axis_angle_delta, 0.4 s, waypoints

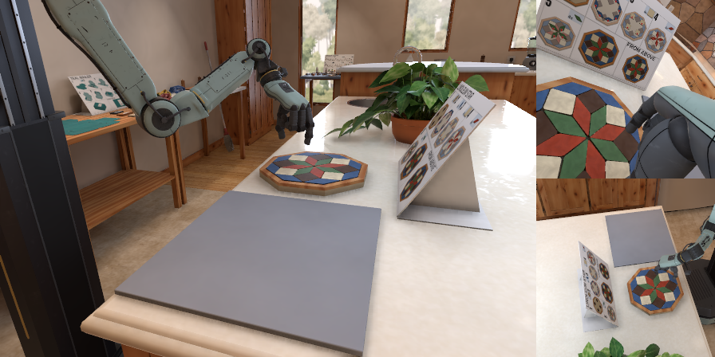R 557 287 1038, 0 0 -100, 83 -56 0, 54, tips 22 6 149, 20 106 150, 8 52 89, -13 49 80. Base. Camera 692 -722 1297, -20 91 -36, 98 20 -3

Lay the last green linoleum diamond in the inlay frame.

position: -3.7 -2.4 2.7; rotation: -0.03 0.04 1.00 9.3; gripper: 7.9; thumb: -0.2 -1.8 -0.1; index: 0.0 1.8 -0.1; middle: 0.0 0.0 0.0; ring: 0.0 0.0 0.0
base: 0.0 0.0 0.0
